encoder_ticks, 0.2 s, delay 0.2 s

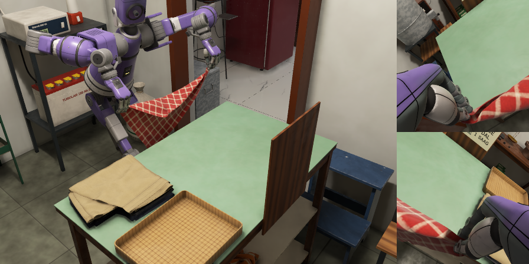R joints 32 115 3 118 99 -58 32, 445 -355 1003, -17 0 -99, 99 0 -17, 0, tips 17 43 124, 21 53 126, 2 47 125, -12 47 121. L joints 146 65 -97 129 83 -84 65, 444 201 1004, -17 0 -99, -99 0 17, 0, tips 14 -45 124, 22 -51 126, 6 -51 127, -12 -47 122. Torso joints 351. Base. Camera 1591 -1178 1766, -56 63 -54, 75 66 -2
2415,3351,2079,3394,3174,1393,2416,0,17,43,124,21,53,126,2,47,125,-12,47,121,3711,2785,950,3516,2996,1097,2783,0,14,-45,124,22,-51,126,6,-51,127,-12,-47,122,351,0,0,2048

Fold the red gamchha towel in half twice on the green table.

2416,3351,2079,3394,3174,1393,2416,0,20,77,106,19,30,115,6,36,119,-12,48,121,3711,2785,950,3516,2996,1097,2782,0,20,-78,105,19,-30,115,5,-37,119,-12,-46,122,351,0,0,2048
